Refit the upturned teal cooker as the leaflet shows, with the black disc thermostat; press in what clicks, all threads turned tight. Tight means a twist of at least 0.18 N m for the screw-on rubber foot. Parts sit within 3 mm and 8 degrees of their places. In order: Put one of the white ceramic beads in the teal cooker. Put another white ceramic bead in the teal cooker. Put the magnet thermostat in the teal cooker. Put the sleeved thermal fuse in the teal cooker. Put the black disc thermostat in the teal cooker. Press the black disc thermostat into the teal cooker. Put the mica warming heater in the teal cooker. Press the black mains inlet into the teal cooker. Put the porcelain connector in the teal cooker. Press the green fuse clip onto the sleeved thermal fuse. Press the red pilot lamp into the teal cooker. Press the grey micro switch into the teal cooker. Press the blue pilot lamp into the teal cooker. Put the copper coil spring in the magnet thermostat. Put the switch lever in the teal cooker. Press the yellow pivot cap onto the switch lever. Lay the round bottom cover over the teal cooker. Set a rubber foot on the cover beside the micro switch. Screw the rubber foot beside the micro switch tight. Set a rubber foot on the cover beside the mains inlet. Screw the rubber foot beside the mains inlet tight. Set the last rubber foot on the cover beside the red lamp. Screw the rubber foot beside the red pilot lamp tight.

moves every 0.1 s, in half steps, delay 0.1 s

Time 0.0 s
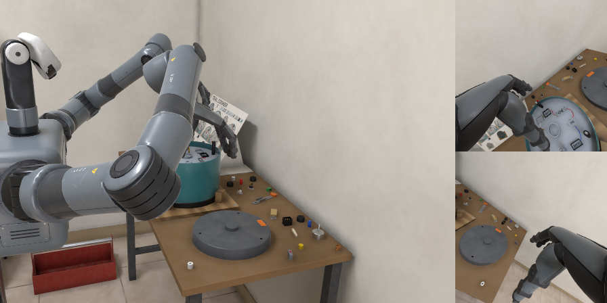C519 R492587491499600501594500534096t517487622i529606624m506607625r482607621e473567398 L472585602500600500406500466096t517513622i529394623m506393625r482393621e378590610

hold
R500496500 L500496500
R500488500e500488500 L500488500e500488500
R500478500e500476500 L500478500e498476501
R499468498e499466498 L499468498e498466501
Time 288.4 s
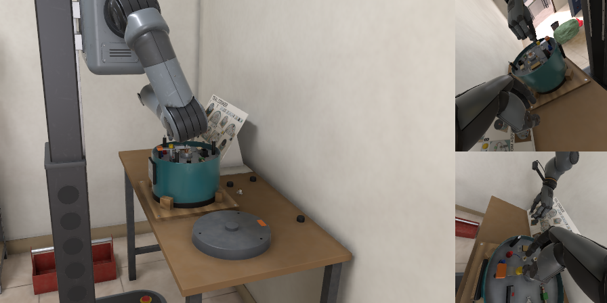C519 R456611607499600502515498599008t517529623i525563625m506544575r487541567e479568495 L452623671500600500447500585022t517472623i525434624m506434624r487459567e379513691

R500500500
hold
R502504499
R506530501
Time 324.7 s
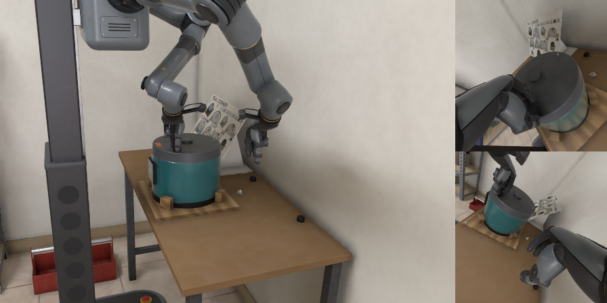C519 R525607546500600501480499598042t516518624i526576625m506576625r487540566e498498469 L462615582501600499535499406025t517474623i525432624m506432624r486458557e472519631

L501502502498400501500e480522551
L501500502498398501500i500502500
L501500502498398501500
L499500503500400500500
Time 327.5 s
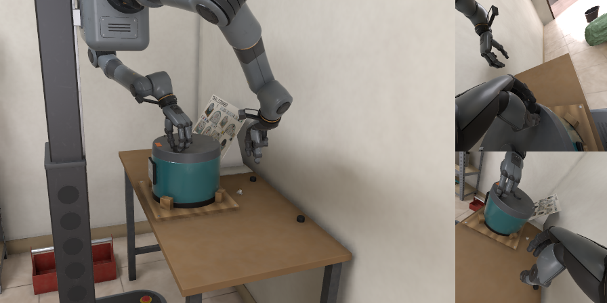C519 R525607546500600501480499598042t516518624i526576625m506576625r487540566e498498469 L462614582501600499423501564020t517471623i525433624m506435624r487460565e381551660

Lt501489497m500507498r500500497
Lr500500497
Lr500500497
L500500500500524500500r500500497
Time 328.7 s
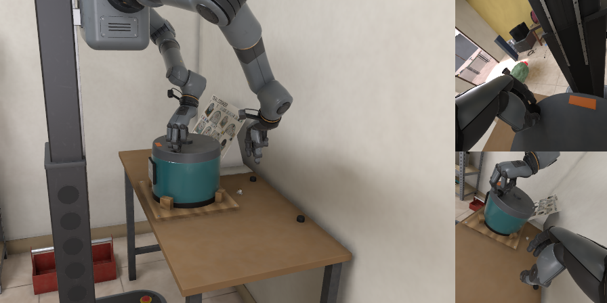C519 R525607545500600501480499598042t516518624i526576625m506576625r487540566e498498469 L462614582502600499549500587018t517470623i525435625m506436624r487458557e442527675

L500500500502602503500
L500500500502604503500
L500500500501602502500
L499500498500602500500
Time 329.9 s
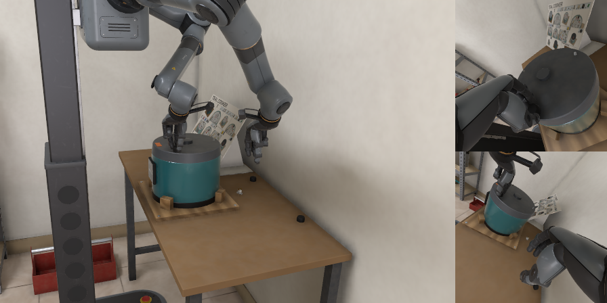C519 R525607546500600501479499598042t516518624i526576625m506576625r487540566e498498469 L462615582500600499528499404018t517471623i525435625m506436624r486457556e474517630

L500500500502536499500
Lt502485496i500507498m500506498
Lt501488497i500506498m500505498
hold
Lt501493498i500503499m500503499
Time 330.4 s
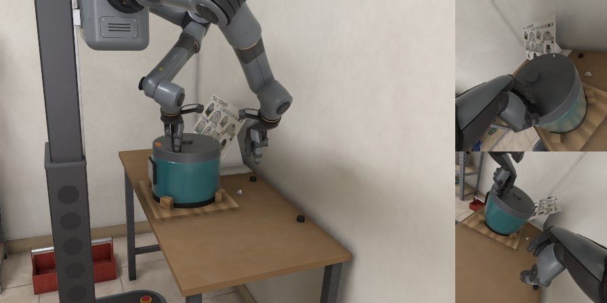C519 R525607546500600501479499598042t516518624i526576625m506576625r487540566e498498469 L462615582501600500512500401019t517471623i525435625m506436624r486457556e474516627

Lt500499500i500500501m500501500
Lt500501500i500499500m500499500
Lt500501500i500499500m500498500
L500500500t500502500i500498500m500498500
Lt500502500i500497500m500497500
Lt500502500
Lt500501500
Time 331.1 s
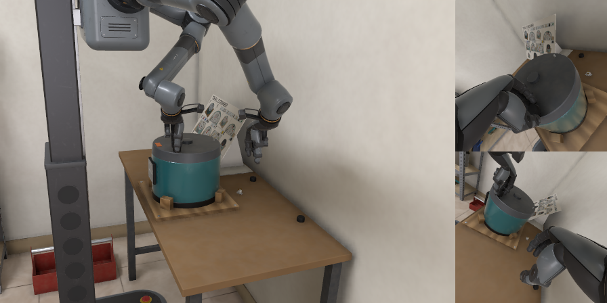C519 R525607546500600501480499598042t516518624i526576625m506576625r487540566e498498469 L462615582501600500513499401027t516475623i526431625m506432625r486457556e474516627

Lm500499500r500501504
Lr500502506
Lt500501500i500501500r500502508
hold
L500500500498478501500r500500504
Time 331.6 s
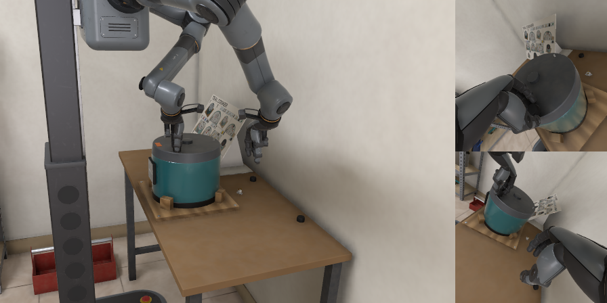C519 R525607546500600501480499598042t516518624i526576625m506576625r487540566e498498469 L462615582501600500513499401027t516475623i526431625m506431625r487460564e474516627

L500500500497436499500
L501500502498408501500
L502500503498400501500e482522550
L502500503498398501500
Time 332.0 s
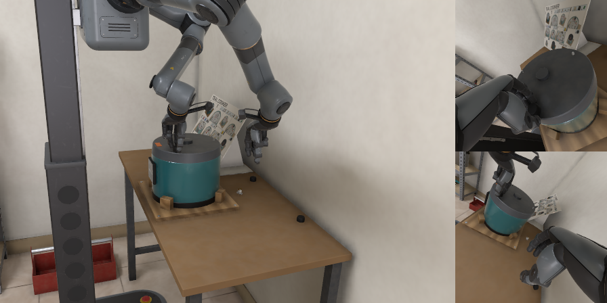C519 R525607546500600501480499598042t516518624i526576625m506576625r487540566e498498469 L462615582500600499559499420028t516475623i525431625m506431625r487459566e471520636

L501500502498398501500
L498500501500398500500
L498500501500398500500
L499500503497400499500
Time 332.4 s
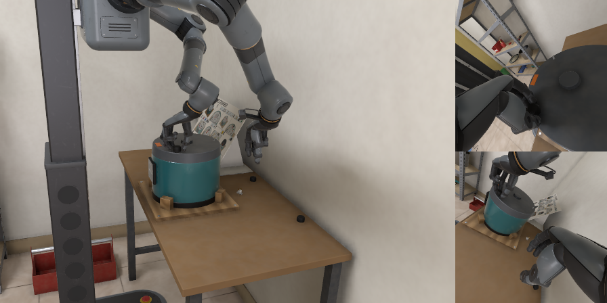C519 R525607546500600501480499598042t516518624i526576625m506576625r487540566e498498469 L462615582501600500599499485028t516475623i525431625m506431625r487459566e464525651

L499500503497400499500e447506580
L499500503498400501500
L498500501500400500500
L498500501499400498500
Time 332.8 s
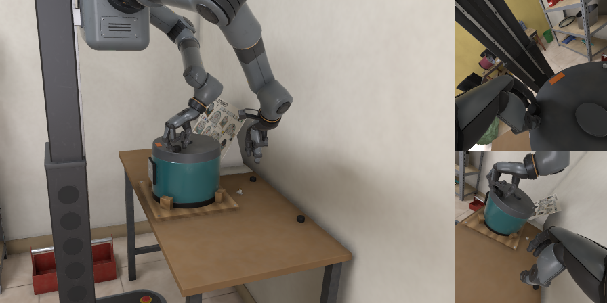C519 R525607546500600501480499598042t516518624i526576625m506576625r487540566e498498469 L463615583500600500586500551028t516475623i525431625m506431625r487459566e454526664

L497500499499398498500
L497500499499398498500
L497500499498400497500i500500499e373544532
L496500498498400497500
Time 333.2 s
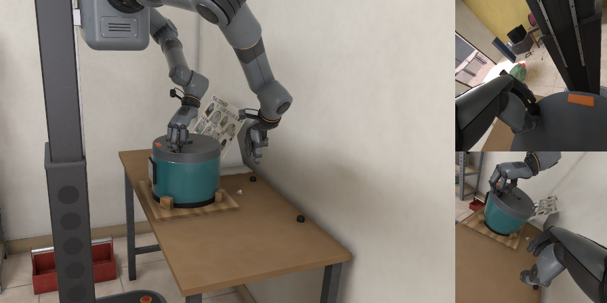C519 R525607546500600501480499598042t516518624i526576625m506576625r487540566e498498469 L463614583499600500525500597028t516475623i526431625m506431625r487459566e435529677

L498498497499400498500e328578473
L498498497501398497500
L497500495501398497500
L497500499502420496500
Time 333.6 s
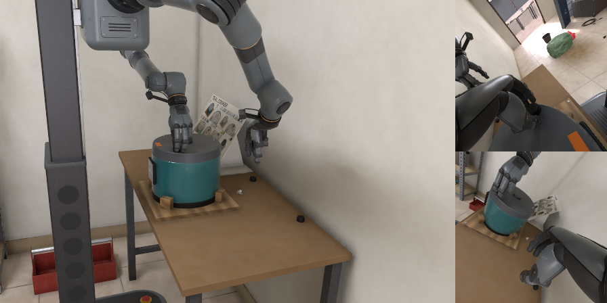C519 R525607546500600501480499598042t516518624i526576625m506576625r487540566e498498469 L462614582499600498442501582028t516475623i526431624m506431625r487459566e391548668

L500500500502462496500
hold
hold
Lt500495500i500504500m500506499
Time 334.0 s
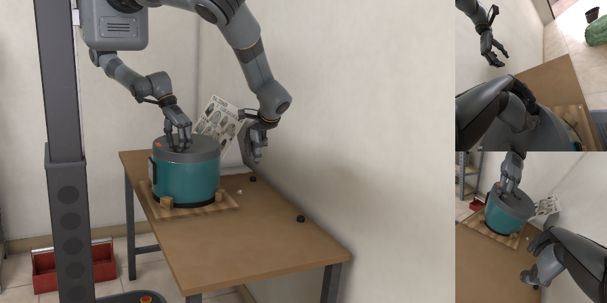C519 R525607545500600501480499598042t516518624i526576625m506576625r487540566e498498469 L462614582500600499423501563028t516475623i526430624m506431625r487459566e383551661

Li499509500
Li500501500m500505500
Lt501500500m500499500
Lt502493498i500503499m500502499r500500499
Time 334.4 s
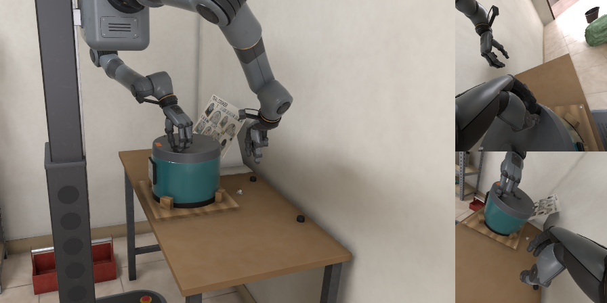C519 R525607546500600501480499598042t516518624i526576625m506576625r487540566e498498469 L463614582501600499423501564022t516472624i525432625m506436625r487459566e383551661

Lt502485496i499507498m500506497r500500497
Lt501487497m500506498
Li499507498r500500497
Lr500500497
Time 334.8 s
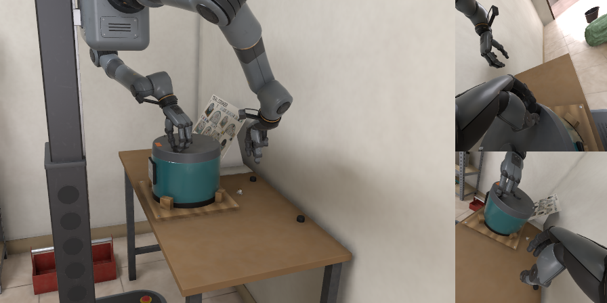C519 R525607546500600501480499598042t516518624i526576625m506576625r487540566e498498469 L463614583501600499423501564019t516470623i525433624m506436624r487459564e383551661

hold
L499500498500524500500t502488497r500500497
L501500497500566500500
L502500499500592500500r500499497
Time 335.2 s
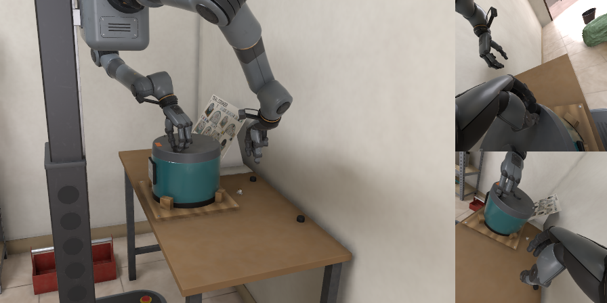C519 R525607546500600501479499598042t516518624i526576625m506576625r487540566e498498469 L462614582501600499433501574019t516471623i525434624m506436624r487459560e393547669

L500500500501596502500
L500500500501598502500t503485496i499507499m500506498r500499498
L500500500499600503500t503483495i499509498m500507497r500499499
L500500500499602503500t502483494m500508497r500499499e657428482
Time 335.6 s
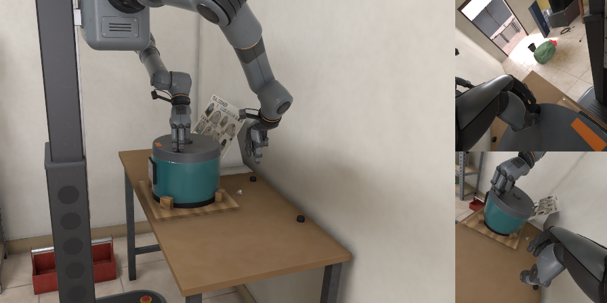C519 R525607546500600500480499598042t516518624i526576625m506576625r487540566e498498469 L463614582502600499501501600019t517470623i525433624m506437624r487458557e430530679

L498500501501602502500i499510497
L498500501501602502500
L498500501502602503500
L498500501502604503500
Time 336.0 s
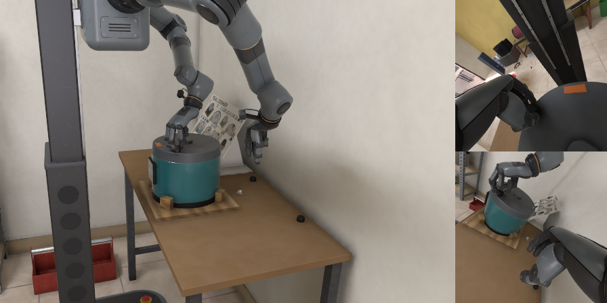C519 R525607545500600501480499598042t516518624i526576625m506576625r487540566e497498469 L463615582501600499571500571018t516469623i525433624m506437624r486457557e454523667

L498500501503602501500
L498500501502602499500
L498500501502602499500
L499500503503602501500e543486420
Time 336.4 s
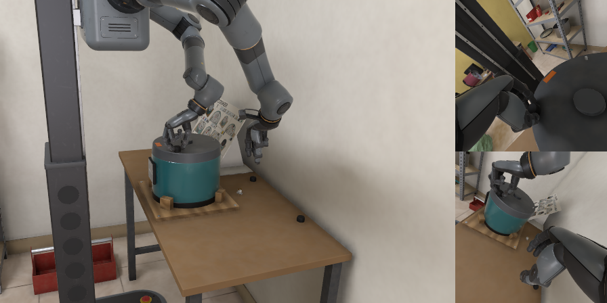C519 R525607545500600501480499598042t516518624i526576625m506576625r487540566e498498469 L463615582501600499600499510018t516470623i525434624m506437624r486457557e463523654

L499500503503600501500
L501500502502600499500
L501500502501602497500
L501500502501602497500
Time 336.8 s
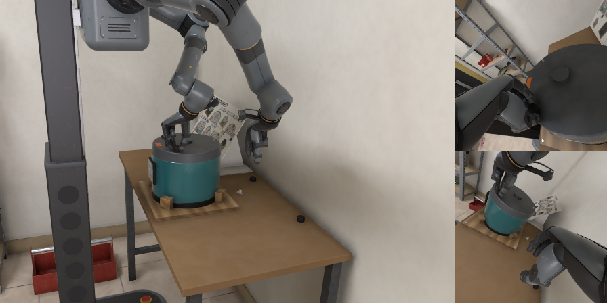C519 R525607545500600501479499598042t516518624i526576625m506576625r487540566e498498469 L462615582500600499572499430018t516470623i525434624m506437624r486457557e472519635

L501500502502602499500
L501500502502582499500
L503500501501540497500e503492486
R501500502 L503500501499510498500
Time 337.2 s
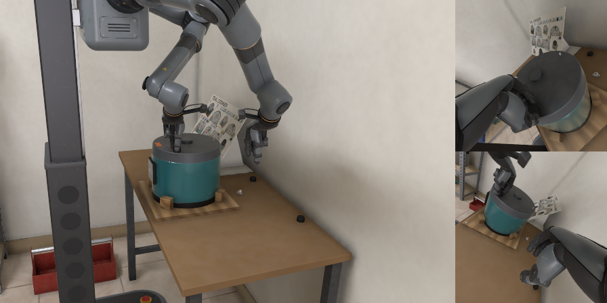C519 R525607545500600501479499598042t516518624i526576625m506576625r487540566e498498469 L462615582500600500514500401018t516471623i525435624m506438624r486457557e475515627

hold
hold
Lt502490497i500504499m500504498
Lt500499500i500501500m500501500
Lt500501500i500499500m500499500
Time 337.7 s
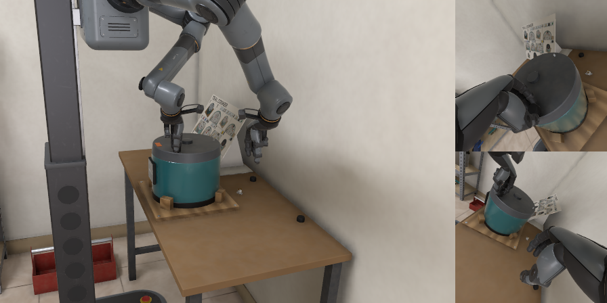C519 R525607546500600501479499598042t516518624i526576625m506576625r487540566e498498469 L462615582500600500512500401020t516472623i525435624m506438624r486457557e475515627

Lt500501500i500498500m500498500
L502500499t500501500i500497500m500497500
Li500498500
Li500501500
Li500501500
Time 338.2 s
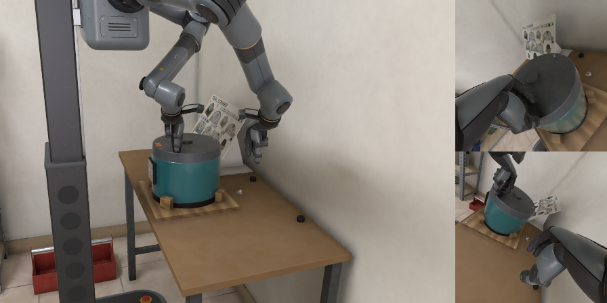C519 R525607546500600501480499598042t516518624i526576625m506576625r487540566e498498469 L462615583500600499512499401025t515475623i525433624m506434624r486457557e475515627

hold
hold
L500500500500482500500
L502500499500440500500
L500500500498408501500
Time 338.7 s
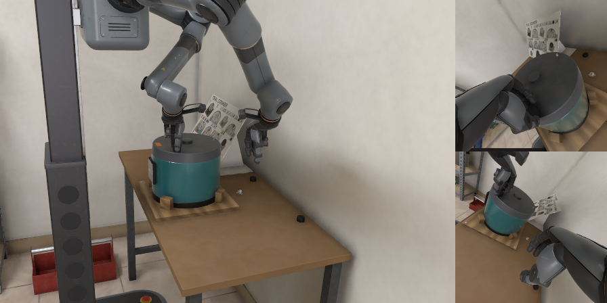C519 R525607546500600501480499598042t516518624i526576625m506576625r487540566e498498469 L462615582501600499533499405025t515475623i525433624m506434624r486457557e474517630

L501500502498400501500
L501500502498400501500
L501500502497398499500
L501500502499400498500
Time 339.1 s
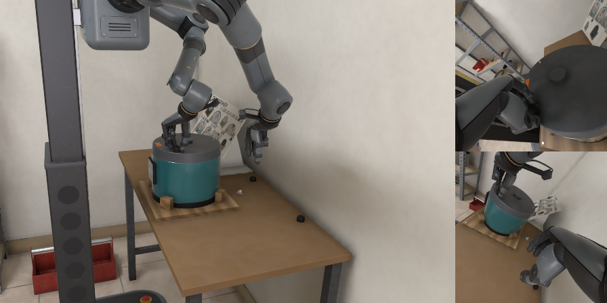C519 R525607546500600501480499598042t516518624i526576625m506576625r487540566e498498469 L462615582501600499585499447025t515475623i525433624m506434624r486457557e470522639

L500500500498400501500e464512573
L499500503498400501500
L499500503498398501500m500502499
L501500502499398498500
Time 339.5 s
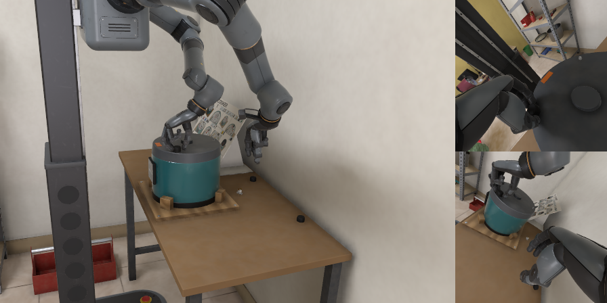C519 R525607546500600501480499598042t516518624i526576625m506576625r487540566e497498469 L463615583500600500595500532025t515475623i525433624m506433624r486457557e458526660

L498500501499400498500
L498500501499400498500i500501500
L498502501499400498500
L500502500499398498500
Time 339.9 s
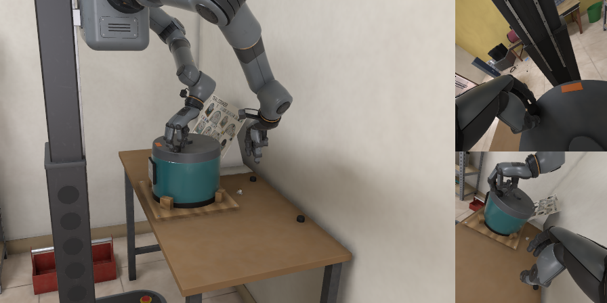C519 R525607546500600501480499598042t516518624i526576625m506576625r487540566e498498469 L462615583500600500554500584025t515474623i525432624m506434624r486457557e446527672

L500500500499400498500
L498500501499398498500e349562510
L497500499499398498500i500502500
L496502498501398497500i500502499
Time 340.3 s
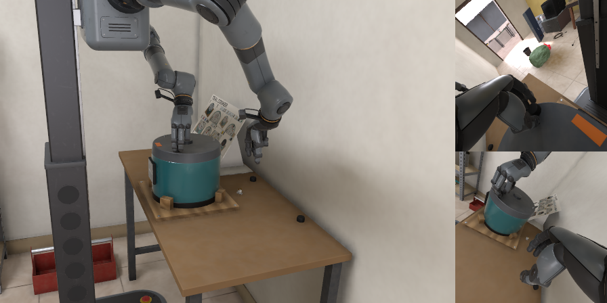C519 R525607546500600501480499598042t516518624i526576625m506576625r487540566e497498469 L463614582499600499479501598025t515474623i525432624m506435624r486457557e420536679

L498502497502398496500
L498502501502418496500i500502499
L498500501501458497500
L501500502502488499500m500501501
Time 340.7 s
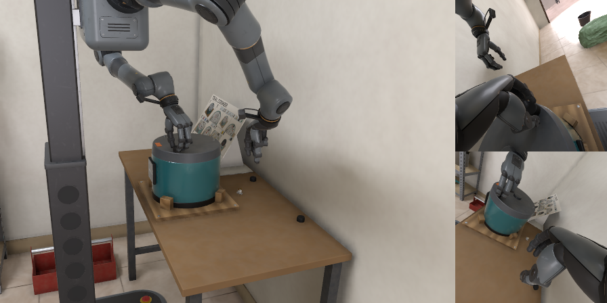C519 R524606545500600501479499598042t516518624i526576625m506576625r487540566e498498469 L462614582500600498424501565024t515474623i525433624m506434624r486457557e386550664

Lm500501500
Lt502495501i500497501m500498501r500502510
Lt502495500m500498500
Lt501495500
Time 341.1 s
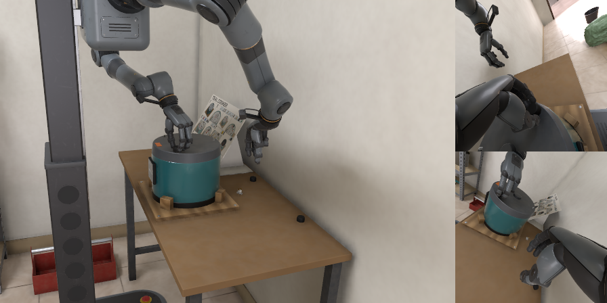C519 R525607546500600501480499598042t516518624i526576625m506576625r487540566e498498469 L463614583500600499423501564023t516472624i526431624m506433625r487460564e384550662

L499500498t501496499i500501500m500502500
Lt501491497i500505499m500506498r500500498
Lt501490497r500500497
Lt501489497i500505499r500500497
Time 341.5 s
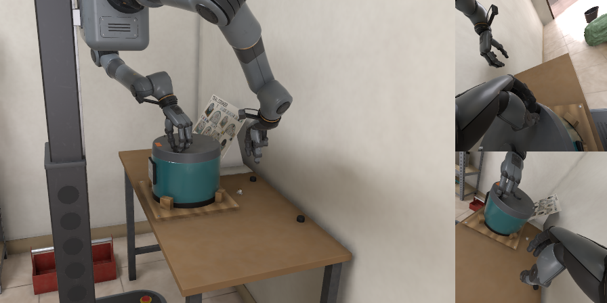C519 R525607546500600501479499598042t516518624i526576625m506576625r487540566e498498469 L462614583500600499423500564020t517470623i525432624m506435624r487459564e383550662

Lt501488497i500506499m500505499r500500497
L501500497500520500500t502487497r500500497
L501500497500560500500t502486496r500500497
L502500499500590500500t502485495i500506498m500506498r500500497
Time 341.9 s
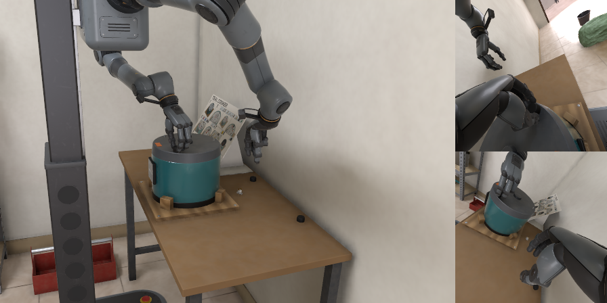C519 R524606546500600501479499598042t516518624i526576625m506576625r487540566e498498469 L462614582501600500438501578019t516470623i525433624m506435624r487459561e393547669

L502500499500598500500t503483494i499507498m500507497
L502500499499600503500t503481494i499508498m500508497r500499497
L502500499499600503500e673418514
L499500498501600502500
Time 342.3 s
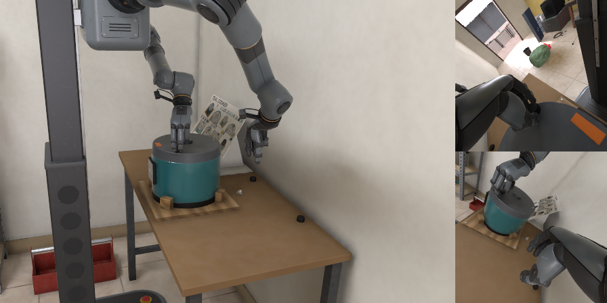C519 R525607546500600500480500598042t516518624i526576625m506576625r487540566e498498469 L463615583501600499509501600018t517469623i525432624m506436624r487458557e429531679

L499500498501602502500r500499499e628452458
L498500501501604502500
L497500499501602502500
L497500499501602502500
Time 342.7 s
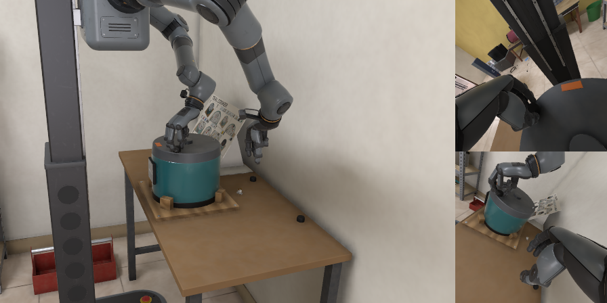C519 R525607545500600501480499598042t516518624i526576625m506576625r487540566e497498469 L463615583501600499570500572018t516469623i525432624m506435624r486458556e449524672

L497500499501602502500
L498500501503602501500
L497500502502600499500e550488420
L497500502502602499500
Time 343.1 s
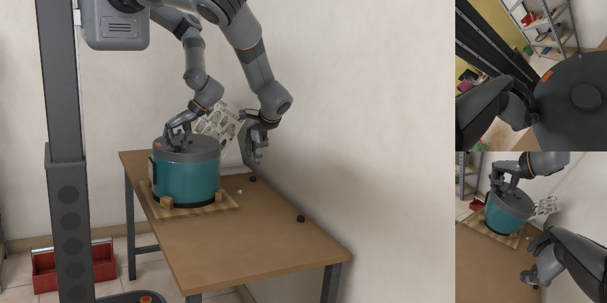C519 R525607545500600501480499598042t516518624i526576625m506576625r487540566e498498469 L463615582501600499600499492018t516469623i525433624m506435624r486458556e466522650

L498500504502602499500
L498500504502602499500
L498500504502602499500e528476432
L499500503502602499500
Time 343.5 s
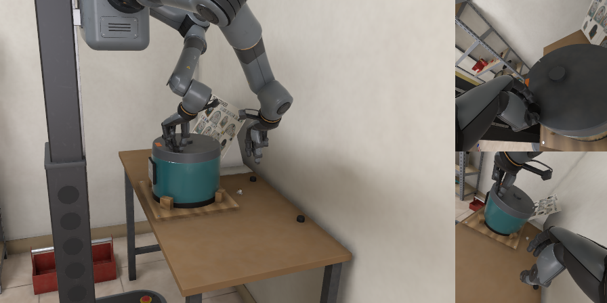C519 R525607545500600501480499598042t516518624i526576625m506576625r487540566e498498469 L462615582500600499565499424018t516469623i525433624m506436624r486458556e472518635

L499500503502602499500
L500500504502584499500e508486468
L500500504499546498500
hold
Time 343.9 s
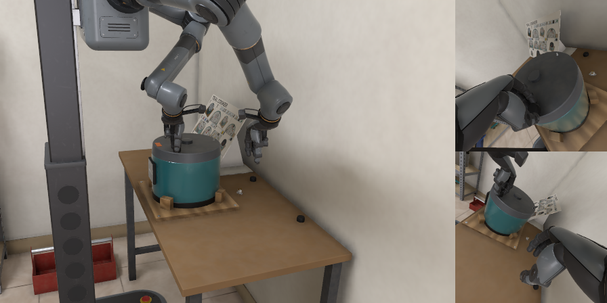C519 R525606545500600501479499598042t516518624i526576625m506576625r487540566e498498469 L462615582500600499512499401018t516469623i525433624m506436624r486458556e475515627

hold
hold
Lt502489497i500504499m500504498
Lt500498500i500501500m500501500
Lt500501500i500499500m500499500
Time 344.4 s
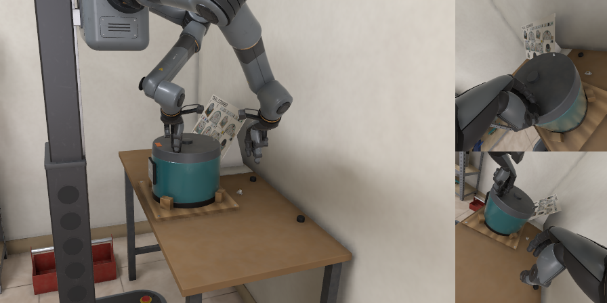C519 R525607545500600501480499598042t516518624i526576625m506576625r487540566e498498469 L462615582500600499512499401020t516471624i525433624m506436624r486458556e475515627

Lt500501500i500498500m500498500
Lt500501499i500497500m500497500
Lt501501499i500497500m500497500
Li500499500
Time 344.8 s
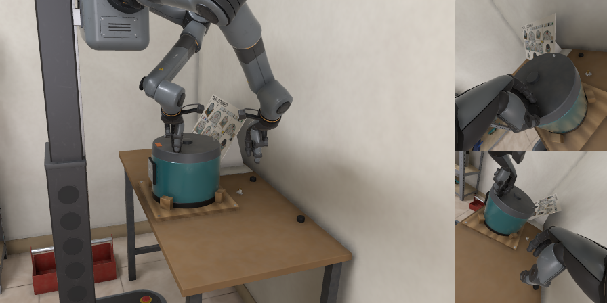C519 R525607546500600501479499598042t516518624i526576625m506576625r487540566e498498469 L462615583500600499512499401026t516474623i526430624m506433624r486458556e475515627

L500500500500500500500i500501500
Li500502500
hold
L499500498500484500500
L500500500499444498500
L501500502497410499500t500501500r500501502
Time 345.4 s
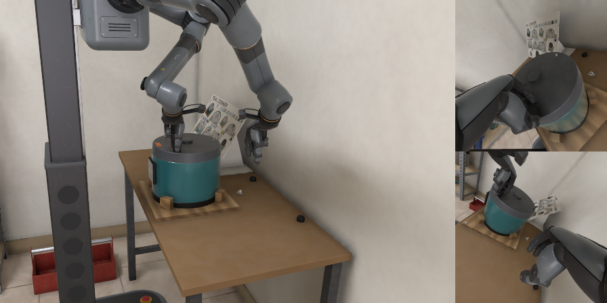C519 R525607546500600501480499598042t516518624i526576625m506576625r487540566e498498469 L462615582501600499531499405026t516474623i525432624m506432624r486458556e474517630

L501500502498400501500i500499500m500499500r500501505
L501500502498400501500r500501505
L501500502498398501500r500501506
L499500503498398501500r500501505
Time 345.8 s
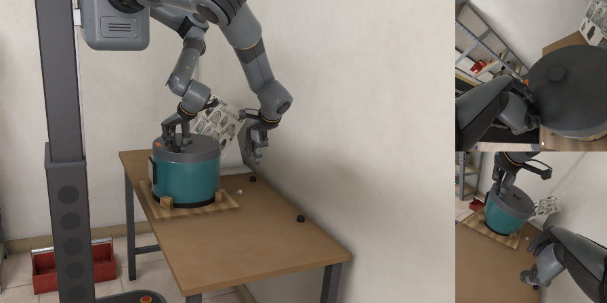C519 R525607546500600501480499598042t516518624i526576625m506576625r487540566e498498469 L463615582501600499584499445027t516475623i525431624m506431624r487459561e470521639

L499500503498400501500r500501504
L498500501500400500500e458510575
L498500501499400498500r500500501
L501500502497398499500
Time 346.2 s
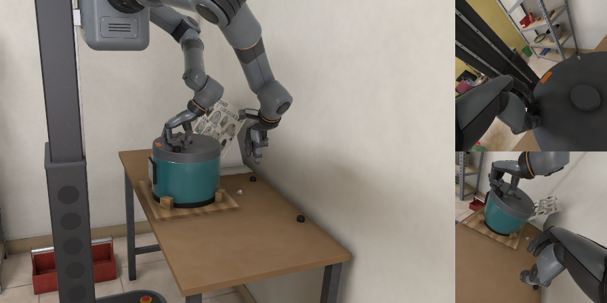C519 R525607546500600501480499598042t516518624i526576625m506576625r487540566e497498469 L463615583501600500595499530027t516475623i526431624m506431624r487460566e459526659

L498500501497400499500
L497500502499400498500
L498500501499400498500
L497502499499398498500
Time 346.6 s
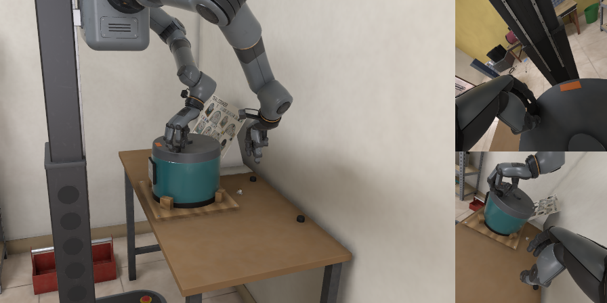C519 R525607546500600501480499598042t516518624i526576625m506576625r487540566e498498469 L463615583501600500555500583028t516475623i526431624m506431624r487460566e447527671

L497500499499400498500
L499500498499400498500
L498500497499400498500e329576479
L496500498501398497500
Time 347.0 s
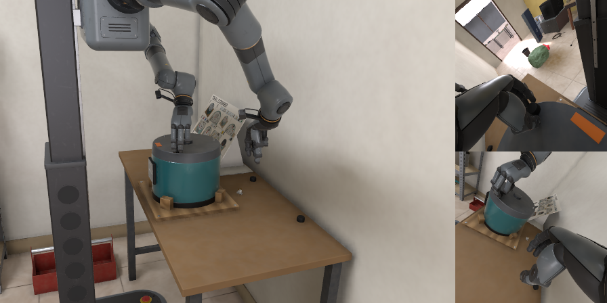C519 R525607546500600501480499598042t516518624i526576625m506576625r487540566e498498469 L463615583499600499472501596028t516475623i526430624m506431624r487460566e412540677

L496500498501398497500
L499500498501414497500
L500500500502454496500
L502500499502486496500
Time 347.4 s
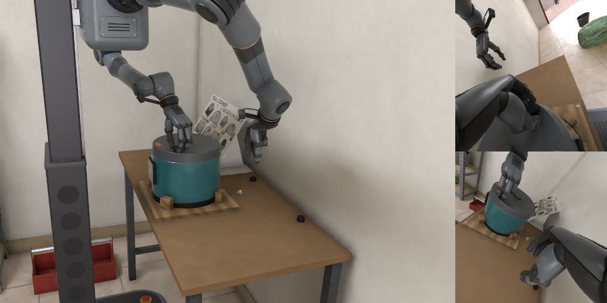C519 R524606546500600501479499598042t516518624i526576625m506576625r487540566e498498469 L462614582499600498424501565028t516475623i526431624m506431624r487460566e386550664

hold
Lt501497500i500499500m500504500
hold
Lt500497500m500504500
